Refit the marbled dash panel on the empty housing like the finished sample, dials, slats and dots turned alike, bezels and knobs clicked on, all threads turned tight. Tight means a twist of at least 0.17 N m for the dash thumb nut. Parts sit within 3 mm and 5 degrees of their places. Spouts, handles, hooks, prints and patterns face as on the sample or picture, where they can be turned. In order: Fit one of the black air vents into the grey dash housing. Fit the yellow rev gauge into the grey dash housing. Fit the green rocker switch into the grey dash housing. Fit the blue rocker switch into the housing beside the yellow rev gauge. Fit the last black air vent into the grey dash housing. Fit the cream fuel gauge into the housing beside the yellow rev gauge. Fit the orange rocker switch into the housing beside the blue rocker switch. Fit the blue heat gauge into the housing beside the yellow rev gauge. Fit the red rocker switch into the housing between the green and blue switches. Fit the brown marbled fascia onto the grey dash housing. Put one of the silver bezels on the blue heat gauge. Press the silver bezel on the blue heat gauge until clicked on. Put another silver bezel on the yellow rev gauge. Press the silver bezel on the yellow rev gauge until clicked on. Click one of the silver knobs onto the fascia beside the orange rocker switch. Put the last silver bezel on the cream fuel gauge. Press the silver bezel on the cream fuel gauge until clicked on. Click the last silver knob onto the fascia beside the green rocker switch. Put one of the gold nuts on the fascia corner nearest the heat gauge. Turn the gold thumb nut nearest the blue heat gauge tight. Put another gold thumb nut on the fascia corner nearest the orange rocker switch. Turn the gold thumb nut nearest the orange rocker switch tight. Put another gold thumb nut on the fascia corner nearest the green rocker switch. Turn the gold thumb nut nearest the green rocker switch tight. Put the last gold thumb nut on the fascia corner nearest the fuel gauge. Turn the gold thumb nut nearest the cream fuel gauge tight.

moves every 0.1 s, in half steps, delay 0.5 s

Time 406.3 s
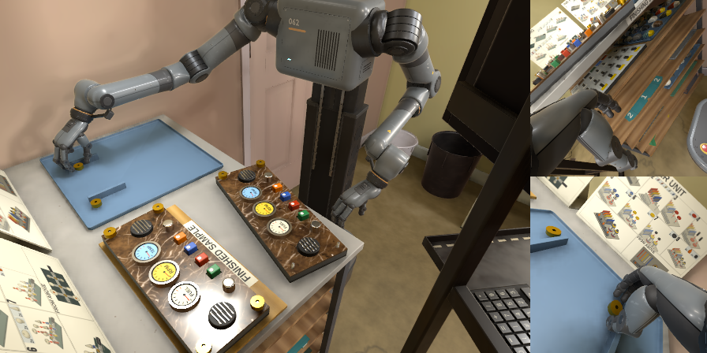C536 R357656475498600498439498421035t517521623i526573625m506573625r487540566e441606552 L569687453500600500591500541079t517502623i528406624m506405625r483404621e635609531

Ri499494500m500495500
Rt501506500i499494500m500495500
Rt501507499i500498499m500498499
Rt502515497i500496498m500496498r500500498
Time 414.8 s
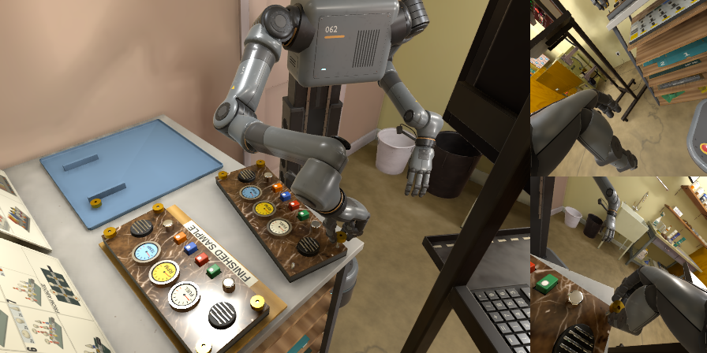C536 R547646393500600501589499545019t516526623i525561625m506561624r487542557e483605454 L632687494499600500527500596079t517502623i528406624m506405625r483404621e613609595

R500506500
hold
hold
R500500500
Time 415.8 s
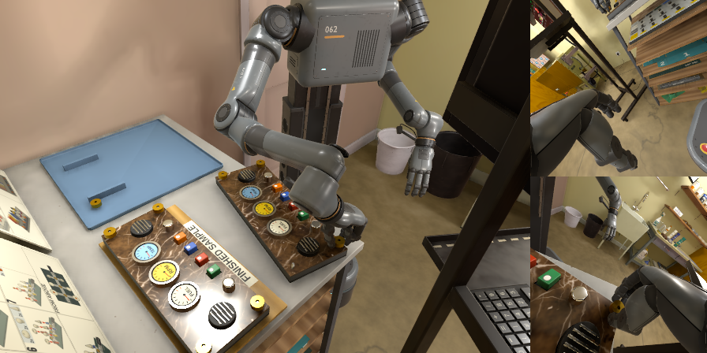C536 R546650393501600501589499545019t516526623i525561625m506562624r487542557e483607455 L631687494499600500527500596079t517502623i528406624m506405625r483404621e613609595

R502508498500566500500m500486494
R502508498500594500500i499485494
R502508498500606500500
R503508497500610500500e489550575
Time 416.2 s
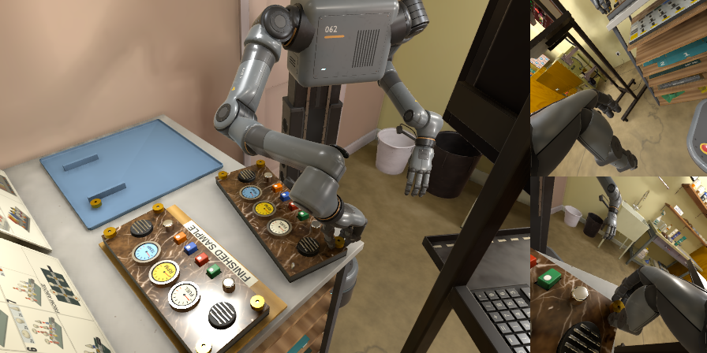C536 R546650393500600500590500543018t515527624i525561625m506561624r486543557e483607455 L631687495499600500527500596079t517502623i528406624m506405625r483404621e613609595

R503508497500610500500e515554573
R501508496500610500500e535554565
R501508496500610500500e555550555
R501508496500610500500
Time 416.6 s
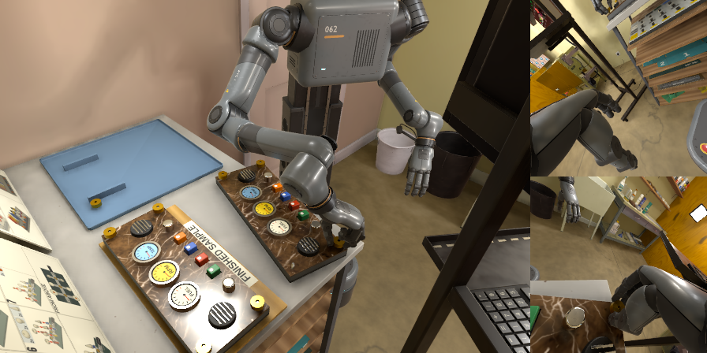C536 R547651393500600500600500491018t515527623i525560624m506561624r486543557e477612464 L631687495499600500527500596079t517502623i528406624m506405625r483404621e613609595

R499508496500610500500
R498508498500610500500
R500510498502610502500t506533487i499484494e579508487
R500510498502610500500e555488455
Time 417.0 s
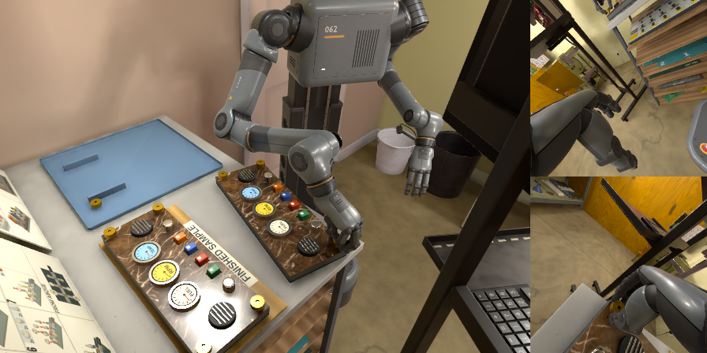C536 R548651392500600500563500422018t515527623i525560624m506561624r486543557e479623479 L631687495499600500527500596079t517502623i528406624m506405625r483404621e613609595

R500508498502610500500e546476439
R498508500502606502500e565476447
R500508500502584502500e569482468
R500508500502558500500e553486483
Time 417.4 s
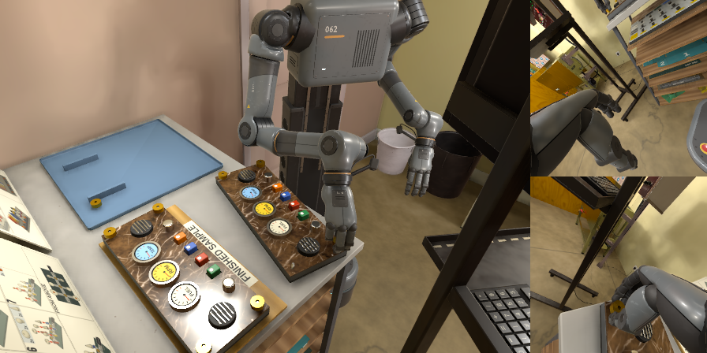C536 R548651392501600500487500401018t515527623i525561624m506562624r486543557e496630485 L632687495499600500527500596079t517502623i528406624m506405625r483404621e613609595

R502508500500530500500
hold
R502508500502502500500
hold
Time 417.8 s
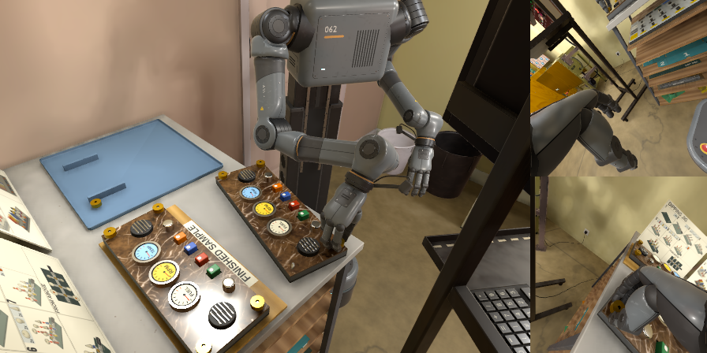C536 R547651391500600500422500438018t516527623i525561624m506562624r486543557e508627474 L631687495499600500527500596079t517502623i528406624m506405625r483404621e613609595

hold
R500504500t504525492i499487496m500488495
R500500500t501509498i500496499m500496499
R500494500t500499500i500501500m500501500
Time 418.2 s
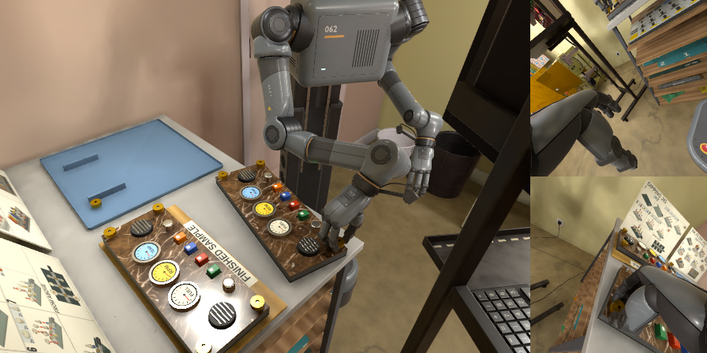C536 R547650391500600499411499454017t516527623i525561625m506562624r486543557e515625472 L631687495499600500527500596079t517502623i528406624m506405625r483404621e613609595

R500488500t500499500m500501500
R502480500500492500500t500499500i500501500m500502500
R502476500498476500500t500499499i500501499m500502499
R500484500500442498500t500496499i501506499m500505499r500499501
R500496500500412500500t500495500i501509500m500508500r500499505e413514522
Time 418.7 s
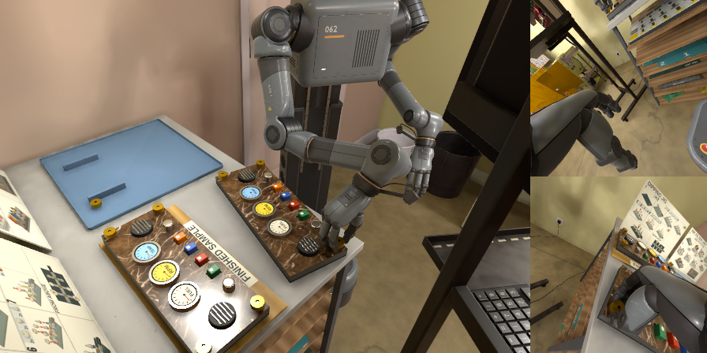C536 R547650391500600500411500454019t516527623i525562625m506562625r486543557e515625472 L631687494499600500527500596079t517502623i528406624m506405625r483404621e613609595

R500500502500398500500t501497500m500506500r500497507
R500500502500394500500r500498507
R502500502500392498500t501500500i500501500r500499505e398490518
R503500503500392498500
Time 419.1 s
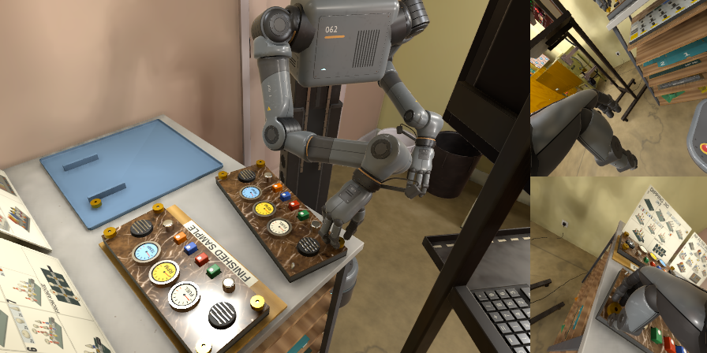C536 R547647391500600500415500447023t516525623i525563625m506565625r486543557e514625472 L632687494499600500527500596079t517502623i528406624m506405625r483404621e613609595

R502500502500394498500
R500500502500394498500
R497500503500394498500
R500498502500394498500
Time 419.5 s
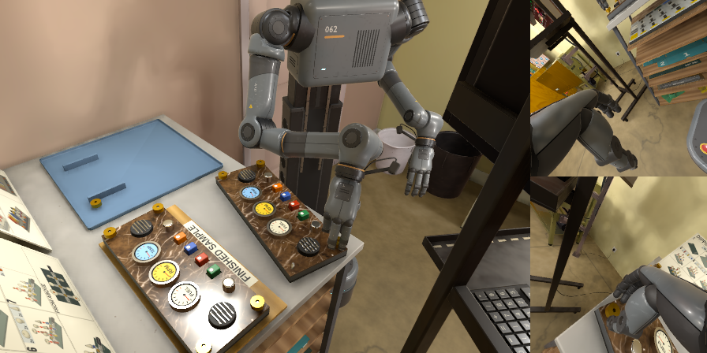C536 R547646391499600500470500405035t516521623i526572625m506572625r487540564e495627476 L631687494499600500527500596079t517502623i528406624m506405625r483404621e613609595

R498498502500394498500
R498498500500394498500
R498498500500394498500
R498498500502394498500e539464433
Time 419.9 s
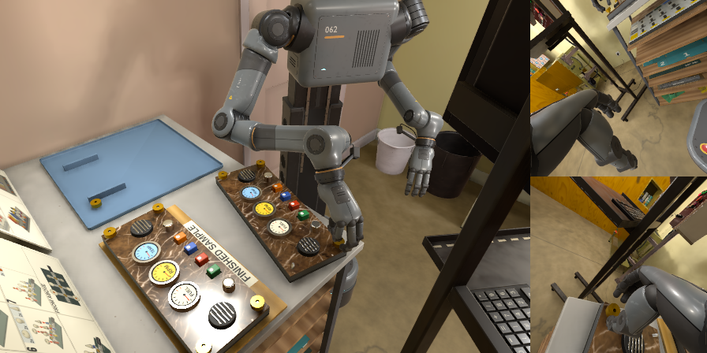C536 R548647392499600501547501412035t517521623i526572625m506572624r487540566e476621476 L631687494499600500527500596079t517502623i528406624m506405625r483404621e613609595

R498500500502394498500
R500498500502392498500
R498498500502392500500
R498498500502394500500
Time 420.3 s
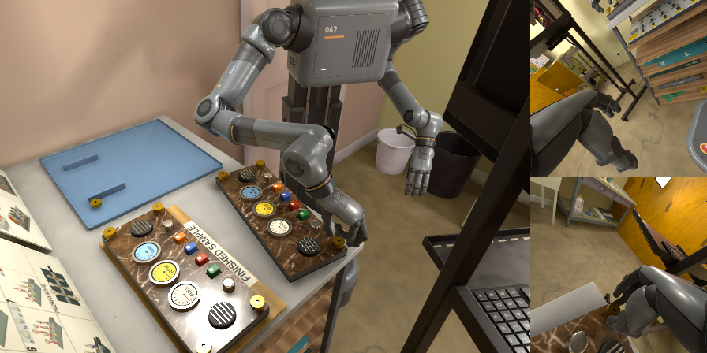C536 R547647393499600500596501470035t517521623i526572625m506572624r487540566e468609466 L631687494499600500527500596079t517502623i528406624m506405625r483404621e613609595

R500500500502394500500e576442445
R502498500500392500500e567424445
R500498498500394502500e564416453
R498498498500394502500e562420462
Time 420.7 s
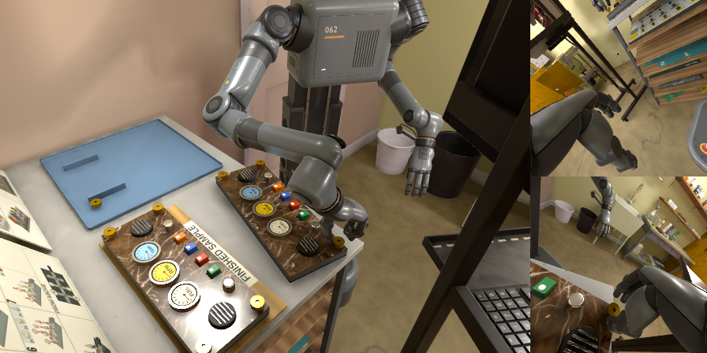C536 R546647393500600499588500547035t517521623i526572625m506572624r487540566e479601452 L631687494499600500527500596079t517502623i528406624m506405625r483404621e613609595

R499498496500394502500e553428475
R500498498500398500500e539438482
R498500498500418500500
R498500500500442502500e509476496
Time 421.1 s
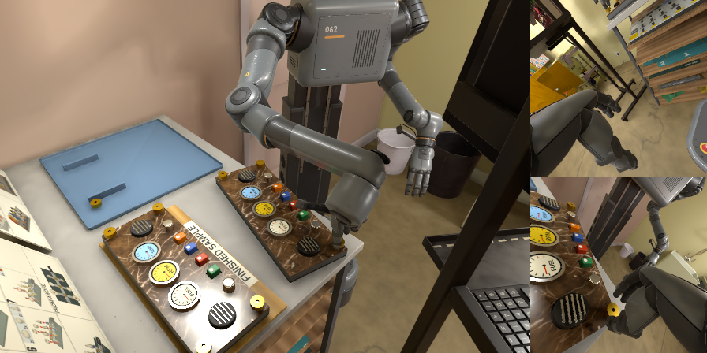C536 R546647393501600500528500596035t517521623i526572625m506572624r487540566e494589440 L631687494499600500527500596079t517502623i528406624m506405625r483404621e613609595

R500502500500466502500
R500500500500486500500e505484497
hold
R500498500500500500500
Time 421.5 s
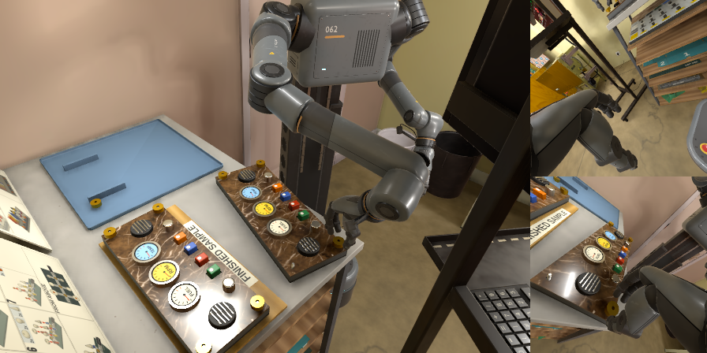C536 R546646392501600500453500588035t517521623i526572625m506572624r487540566e505573434 L632687494499600500527500596079t517502623i528406624m506405625r483404621e613609595

R500500500
hold
R500500500
hold
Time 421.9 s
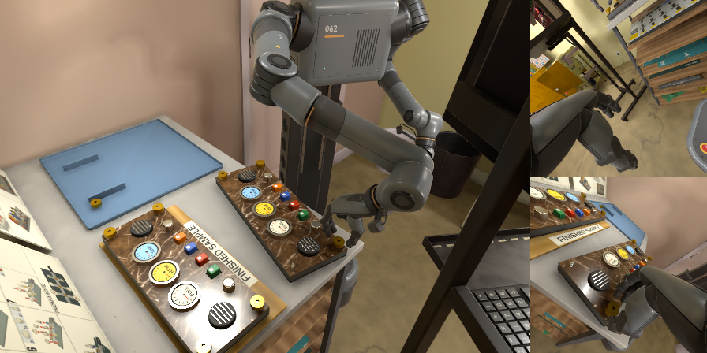C536 R546646392500600500429500571035t517521623i526572625m506572624r487540566e506569433 L631687494499600500527500596079t517502623i528406624m506405625r483404621e613609595

R500502500t500502500i500497500m500497500
R500512500t500508500i499492500m500492500
R500522500t500503500i500497500m500498500
R502518498t500508499i500496499m500497499r500500499
R502508498t500500501i500497500m500498500r500500501
R500502500t500502500i500501500m500496500
Rt500502500i500499500m500499500r500500501
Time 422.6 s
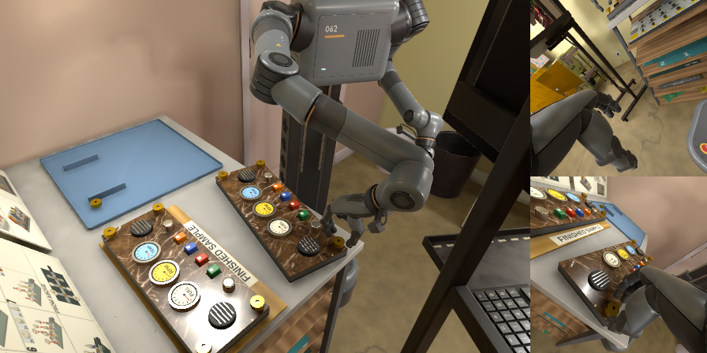C536 R546647392500600500429500571034t517521623i526572625m506572624r487540566e507569433 L631687494499600500527500596079t517502623i528406624m506405625r483404621e613609595

R500502500500508500500t501515496i499493498m500494498r500500498
R500502500500518500500t502521493i499489497m500491496r500500497
R500500500500538500500r500500497
R500500502500558500500t503520494i499489497m500489496r500500497
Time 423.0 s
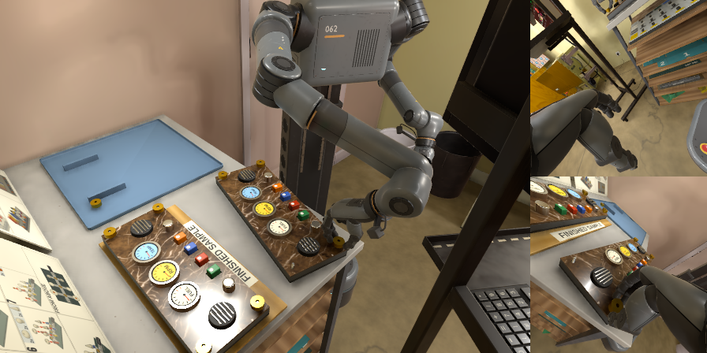C536 R546650391500600500429500571023t517528623i525567624m506567624r487540566e508571433 L631687494499600500527500596079t517502623i528406624m506405625r483404621e613609595

R500500502500582500500r500500497e485504503
R500500502500600498500r500500497
R500500502500606498500t502522493i499488497r500500497e444500502
R500500502500608500500t503525491i499487496m500489496r500500497
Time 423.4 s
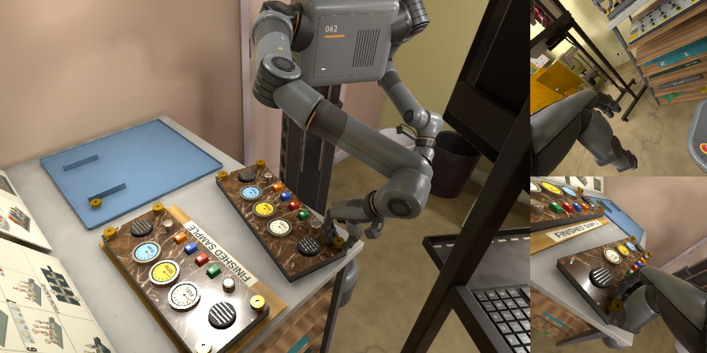C536 R546650391500600500434500575019t516530623i525566624m506565624r487540565e508571433 L632687494499600500527500596079t517502623i528406624m506405625r483404621e613609595

R502500502500608500500t503528489i499486495m500487495
R502500502500608498500t504529488i499485495m500486494r500501498e401488523
R502500502500608498500m500487494
R504500501500608500500e403472538
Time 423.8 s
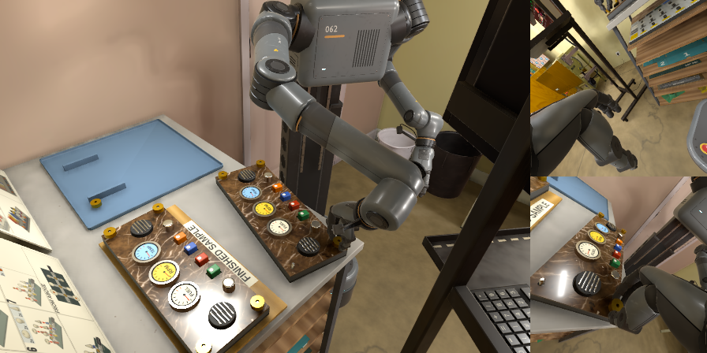C536 R546650392500600500485500599019t517530623i525565624m506564624r487540561e505573434 L631687494499600500527500596079t517502623i528406624m506405625r483404621e613609595

R504498501500608500500r500501499
R504498501500604498500e431458536
R506498501498584498500t504528489i499487496m500488495r500501499
R506498499498556498500
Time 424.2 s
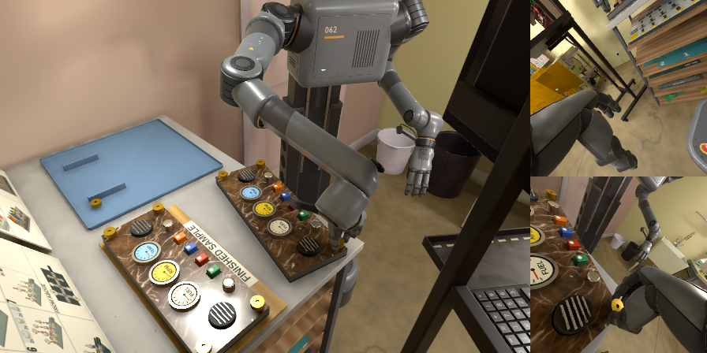C536 R545650392500600499561501579018t517530623i525564624m506564624r487541558e486571437 L631687494499600500527500596079t517502623i528406624m506405625r483404621e613609595

R506498499500528498500t504527490m500489495
hold
Rt504525491i499488496
Rm500489496
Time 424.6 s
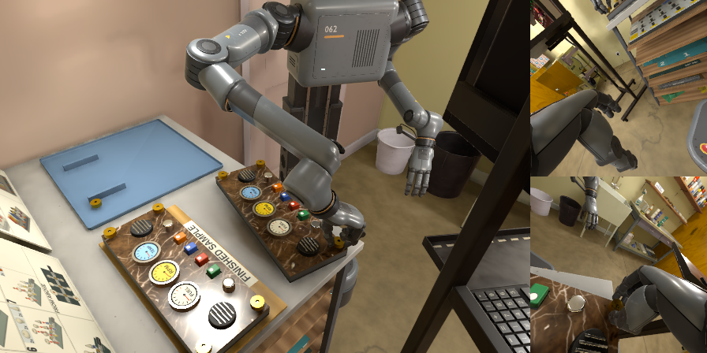C536 R545650392499600500599501511018t516530623i525564624m506564624r487542557e468564445 L631687494499600500527500596079t517502623i528406624m506405625r483404621e613609595

Rt503519494i499491497m500492497
R502498500t501507498i500497499m500497499
Rt500499500i500501500m500501500
R500494500t500499500i500501500
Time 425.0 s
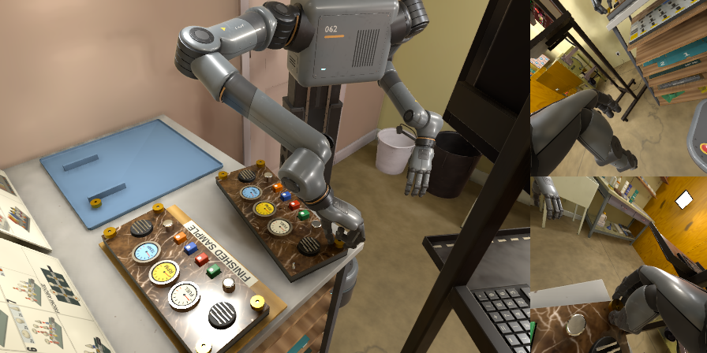C536 R546650393500600501599500484018t516530623i525564624m506564624r486543557e464560447 L631687494499600500527500596079t517502623i528406624m506405625r483404621e613609595

R500488500t500499500i500502500m500502500
R502480500498490500500t500499500i500502500m500502500
R502478500498476502500t500495500i501506500m500505500r500499502
R498488500500442502500t501494500m500505500r500499505
R498498498502410502500t501496500r500499505
R498502498502394500500r500499506
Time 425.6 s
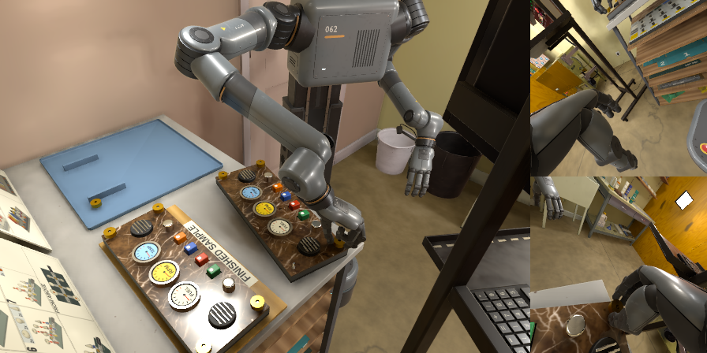C536 R546650393500600501599500485022t516527623i525565624m506566624r486543557e464560447 L631687494499600500527500596079t517502623i528406624m506405625r483404621e613609595

R500502500502390500500m500501500r500499505
R500500500502390500500r500499504
R502498500500390500500e604516464
R502500500500392500500r500500501e603500472
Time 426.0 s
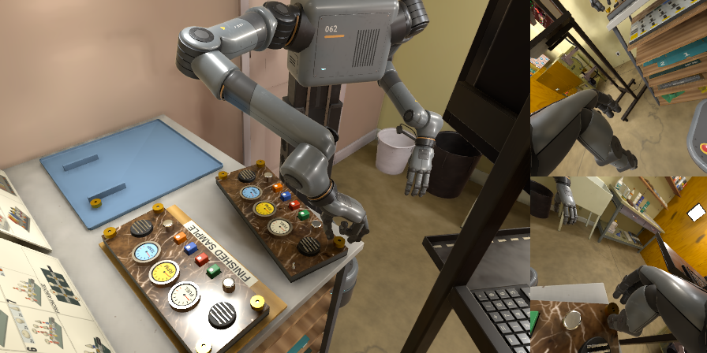C536 R546646393499600499600501506031t516523623i526570624m506570624r487542559e466562446 L631687495499600500527500596079t517502623i528406624m506405625r483404621e613609595

R500500500500390502500
R500500498499390504500
R500500498499390504500e561494495
R500500498498390502500
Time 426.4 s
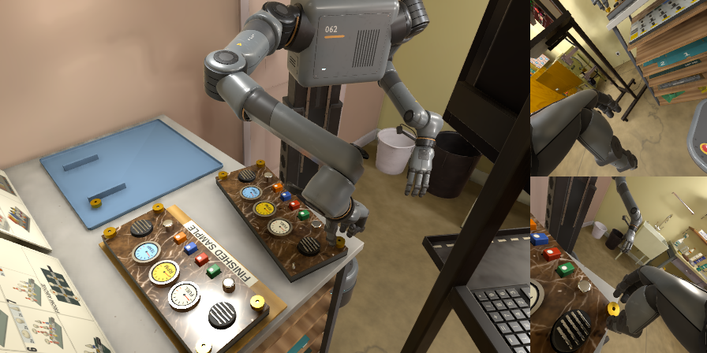C536 R546646392500600500565500576034t517521623i526572624m506572624r487540565e483571438 L631687494499600500527500596079t517502623i528406624m506405625r483404621e613609595

R500500500498394502500
R500500500500414502500e507484497
R498500500500440502500
R500498498498468502500
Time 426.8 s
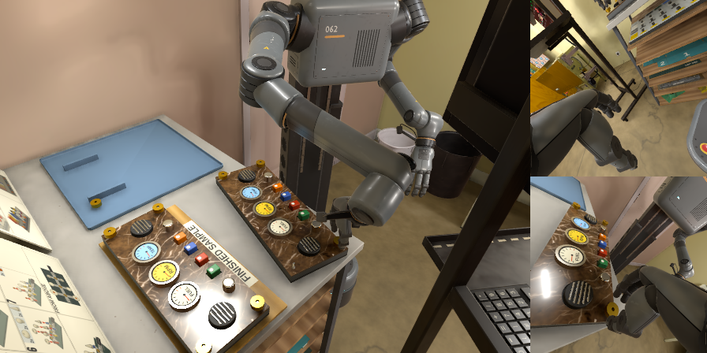C536 R546646392501600500491500600034t517521623i526572624m506572624r487540566e501571434 L632687494499600500527500596079t517502623i528406624m506405625r483404621e613609595

R500500500500486500500
R500500500500496500500
hold
hold
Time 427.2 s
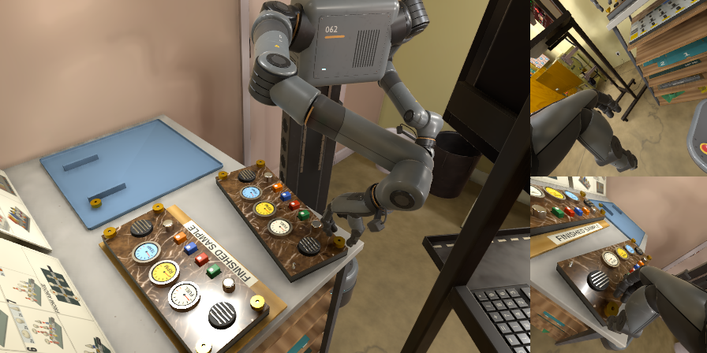C536 R546646392501600501426500567034t517521623i526572624m506572624r487540566e506569433 L632687494499600500527500596079t517502623i528406624m506405625r483404621e613609595

R502514500t500505500i500495500m500495500
R504526499t500511500i499490500m500489500
R504522499t501507499i500497500m500497499
Rt500499500m500499500
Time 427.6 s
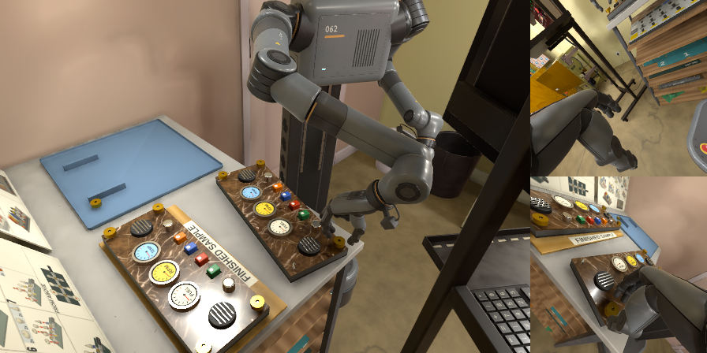C536 R546646392500600500416500554034t517521623i526572624m506572624r487540566e505568433 L631687494499600500527500596079t517502623i528406624m506405625r483404621e613609595

Rt501505499i500495499m500496499
Rt502517495i499488497m500489497r500500498
R500500500500508500500t503527490i499484495m500486494r500500497
R500500500500518500500t503529489i499483495m500486494
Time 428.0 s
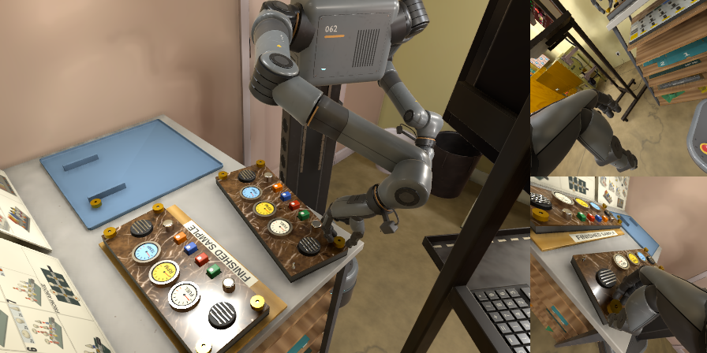C536 R546649392500600500416500554022t517528623i525566625m506565625r487540566e507569433 L631687494499600500527500596079t517502623i528406624m506405625r483404621e613609595

R500500500500538500500r500500497
R500500500500558500500t504528489r500500497
R500500502500578500500
R500500502500592500500r500500497e487506501
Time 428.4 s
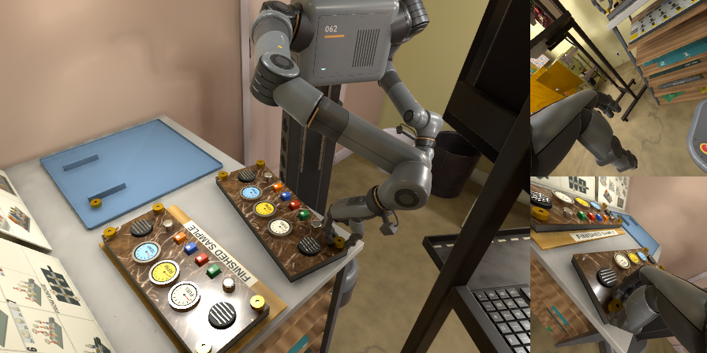C536 R546650392500600500416500555019t517529623i525566624m506564624r487540565e507570433 L631687494499600500527500596079t517502623i528406624m506405625r483404621e613609595

R500500502500598498500
R500500502500600498500t504526490i499485495m500489495r500501497
R499500504500600498500e436498504
R499500504500598500500t504525491i499486496r500501498
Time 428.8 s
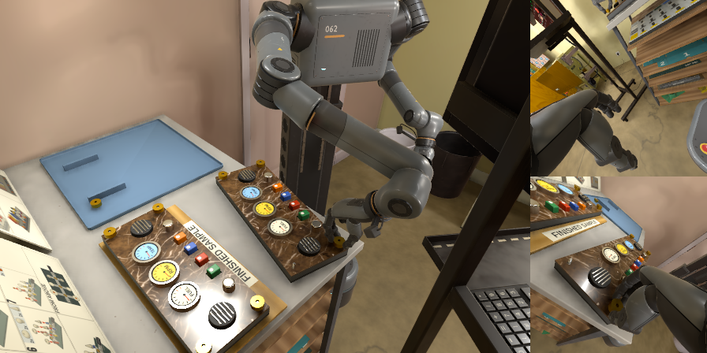C536 R546650392500600500440500580018t516530623i525565625m506563624r487540561e508572434 L631687494499600500527500596079t517502623i528406624m506405625r483404621e613609595

R500500502500598500500t504524491m500490496r500501499
R500500502500600498500i499487496r500501499e407488524
R500500502500600498500t503524491r500501499
R502500502500600500500
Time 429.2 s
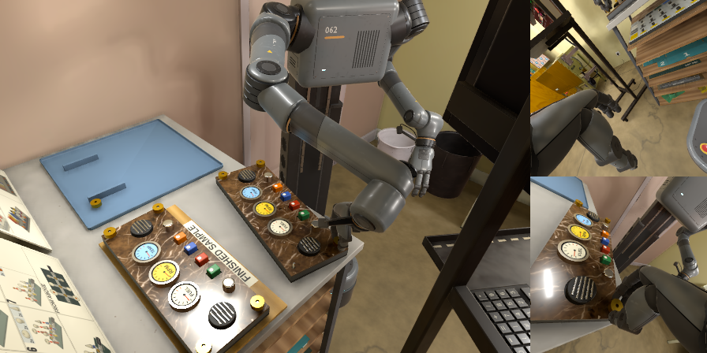C536 R546650392500600500509500600018t517530623i525565625m506563624r487541558e502573434 L631687494499600500527500596079t517502623i528406624m506405625r483404621e613609595

R502500502500598500500e422466536
R502498502498596498500
R503498503498578498500t503523492m500491496
R503498503500554498500
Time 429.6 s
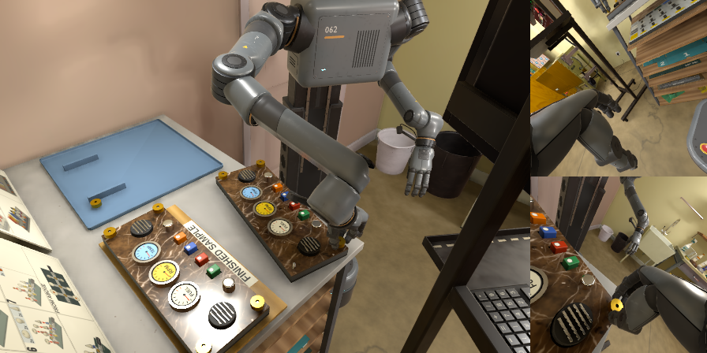C536 R546650392500600500574500568018t517530623i525565625m506563624r486542557e484571438 L631687494499600500527500596079t517502623i528406624m506405625r483404621e613609595

R504498501500528500500i499488496
hold
hold
hold
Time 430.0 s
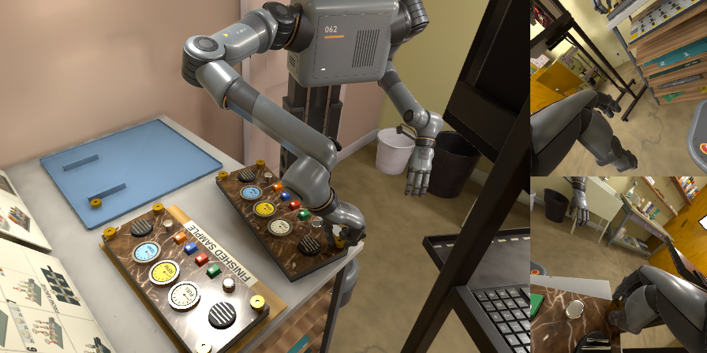C536 R546650392500600500600500502018t516529623i525565625m506563624r486543556e468565445 L631687494499600500527500596079t517502623i528406624m506405625r483404621e613609595

R502498500t502512497i500494498m500495498
Rt500499500i500499500m500499500
Ri500501500m500501500
R500500500t500499500i500502500m500502500
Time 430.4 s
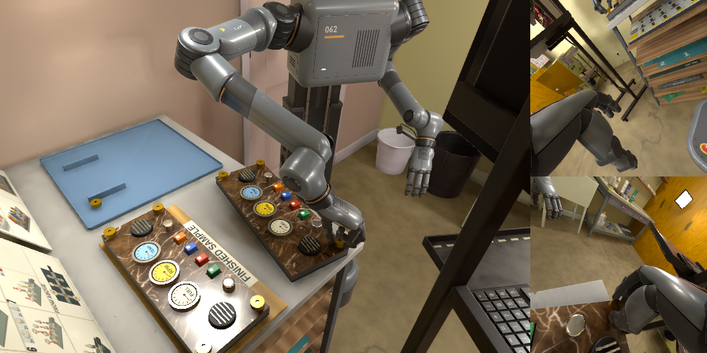C536 R546650393500600501599500484018t516529623i525565625m506563624r486543556e464561447 L631687494499600500527500596079t517502623i528406624m506405625r483404621e613609595

Rt500499500i500503500m500503500
Rt500499500i500503500m500503500
R500500500t500494500i500505500m500506500r500499504
Rt501495500r500499505
Rt501497500m500504500r500500506
Rr500499506
R500496500
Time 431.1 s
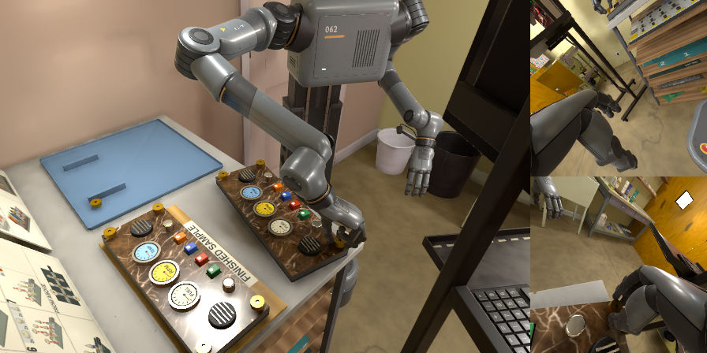C536 R546650393500600500599500484024t516526623i525568625m506566624r486543556e464561447 L631687494499600500527500596079t517502623i528406624m506405625r483404621e613609595

R500490500r500499504
R500484500500494500500r500499502
R502480502500486500500
R500484502500460500500
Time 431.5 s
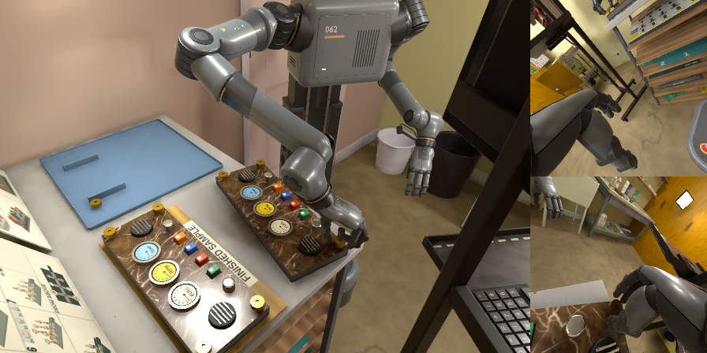C536 R546650393500600500599500485034t517521623i526572625m506571624r487542562e464561447 L631687494499600500527500596079t517502623i528406624m506405625r483404621e613609595

R498494502500424502500
R500500500500400500500
R502502498502392498500
R502502500502390500500
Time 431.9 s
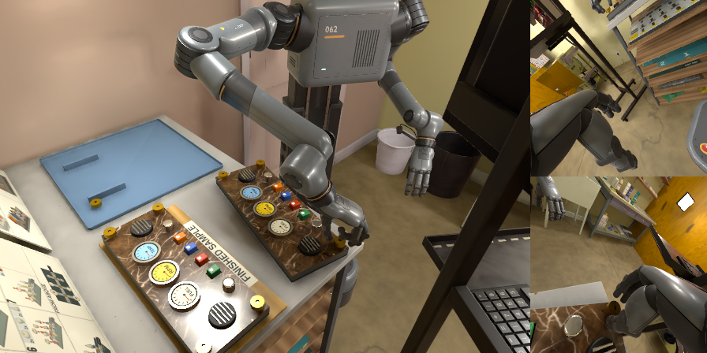C536 R546647393500600500599500488034t517522623i526572625m506572624r487540566e464560447 L631687494499600500527500596079t517502623i528406624m506405625r483404621e613609595

R502500500500390502500
R500500502500390502500e603506468
R500500500500390502500
R500500498500392502500e590494481
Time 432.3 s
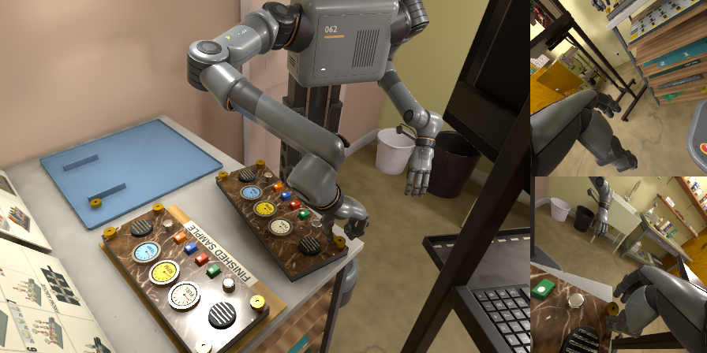C536 R546646393500600499590500543034t517522623i526572625m506572624r487540567e470566443 L631687494499600500527500596079t517502623i528406624m506405625r483404621e613609595

R502500500500392502500
R500498498499390504500
R500500498497390503500e531490497
R502500498498404502500
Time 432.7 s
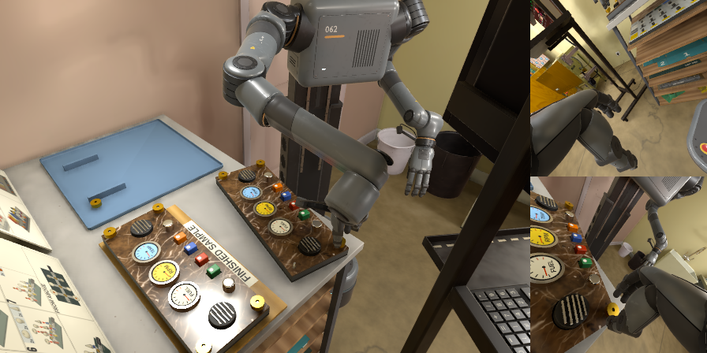C536 R546646393501600500530500595034t517522623i526572625m506572624r487540567e490572436 L631687494499600500527500596079t517502623i528406624m506405625r483404621e613609595

R502498500500426502500
R500500500500452502500
R498500498498478500500
R500500500498494500500
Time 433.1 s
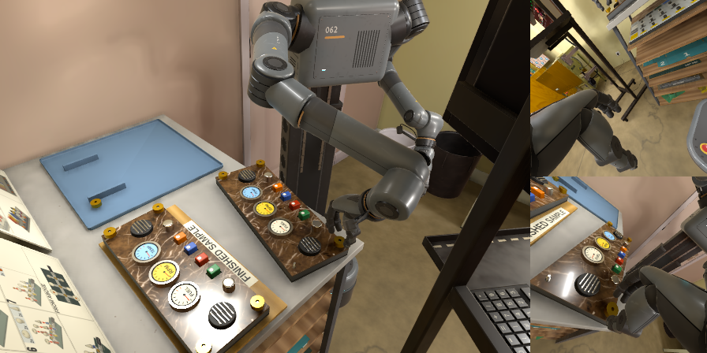C536 R546646392501600500452500588034t517522623i526572625m506572624r487540567e505571433 L632687494499600500527500596079t517502623i528406624m506405625r483404621e613609595

hold
R500500500
R500500500500500500500
hold
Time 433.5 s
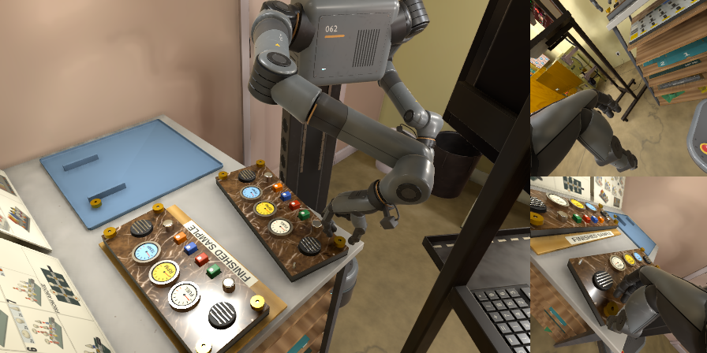C536 R547646392500600500417500555034t517522623i526572625m506572624r487540567e506569433 L632687494499600500527500596079t517502623i528406624m506405625r483404621e613609595

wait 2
R500514500t500505500i499494500m500495500
R502526498t500511500i499489500m500490500
R502522498t500507499i500497499m500497499r500500499
Rt499500500i500499500m500499500r500501500
Rt501505499i500494499m500496499
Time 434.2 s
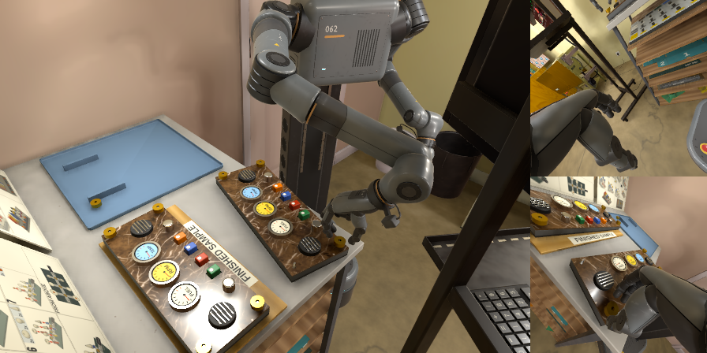C536 R547646392500600500416500554034t517522623i526572625m506572624r487540567e505569433 L631687494499600500527500596079t517502623i528406624m506405625r483404621e613609595

Rt502517495i499487497m500490497r500500498
R500502500500508500500t503529489i499482494m500485494r500500497
R502502500500518500500t503530488i499483494m500486494
R502502500500538500500i499483494m500486494r500500497
